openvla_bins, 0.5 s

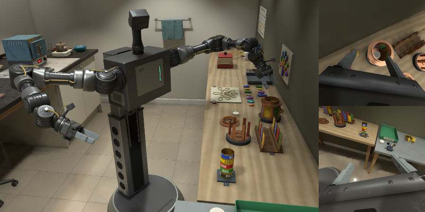R -264 131 1103, 90 42 8, 7 2 -100, 110. L 685 -128 1687, 41 90 -11, -78 29 -55, 85. Base. Camera 1673, -5 -91 -42

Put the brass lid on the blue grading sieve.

128 128 128 128 128 128 255 179 164 190 128 119 124 196 128 128 128
